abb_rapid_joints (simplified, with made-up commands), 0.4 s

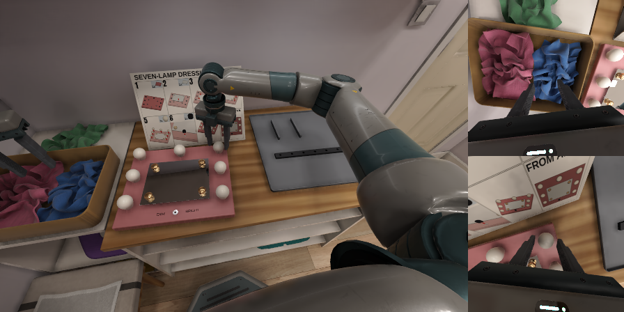R joints 81 30 -82 98 -97 94 -75, 617 -128 69, 0 0 -100, -61 -79 0, 58. L joints 82 57 -71 96 87 -103 44, 611 413 155, 0 0 -100, 12 -99 0, 60. Torso joints 649. Base. Head -19 49. Camera 130 -24 571, 62 -21 -76, -33 -95 0
T_ROB_R: MoveAbsJ [80.9,30.1,-81.9,98.2,-97.4,94.4,-75.1], v10, fine, tool0;
T_ROB_R: g_MoveTo 58.2;
T_ROB_L: MoveAbsJ [82.4,57.5,-70.6,95.9,86.9,-103.2,44.1], v10, fine, tool0;
T_ROB_L: g_MoveTo 59.8;
Set_torso [649.3];
Set_base [0.0,0.0,0.0];
Set_head [-19.0,49.1];

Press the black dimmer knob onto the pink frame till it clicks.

T_ROB_R: MoveAbsJ [82.9,39.1,-79.8,105.7,-93.9,96.9,-78.8], v200, fine, tool0;
T_ROB_L: MoveAbsJ [82.4,57.4,-70.6,95.9,86.9,-103.3,44.2], v10, fine, tool0;
